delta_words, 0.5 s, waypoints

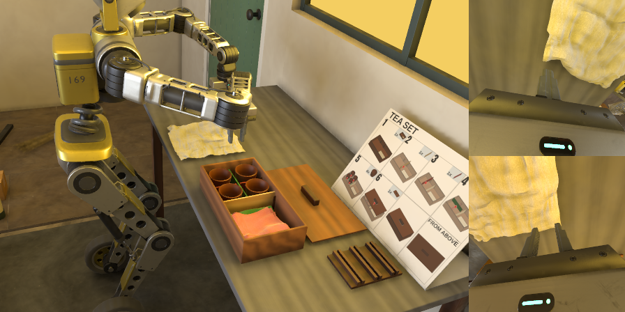R 56 748 1293, -1 100 0, 93 1 37, 32. L 9 728 1472, -1 100 1, -93 -1 -36, 0. Base. Camera 803, 4 53 84, 100 -7 0

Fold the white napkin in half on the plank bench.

R right 6 down 3 away 2 tipaway 0 L right 8 down 2 away 2 tipaway 0 B500500500
